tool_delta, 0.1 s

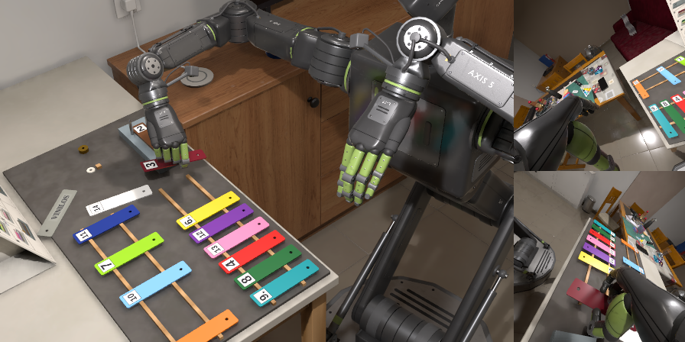R -240 1038 1247, 0 100 1, 42 1 -91, 18, tips 17 23 107, 17 69 108, 6 44 66, -10 42 59, -22 41 53. L 132 754 857, 0 100 0, 67 0 74, 96, tips 15 12 123, 21 -106 124, 4 -106 125, -13 -107 122, -28 -104 102. Base. Camera 1945, -4 65 76, 100 6 0

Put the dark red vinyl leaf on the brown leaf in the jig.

R498483483500500519485t500507497i501492497m500500498r500501498l500501499 L500500500500500500500 B500500500
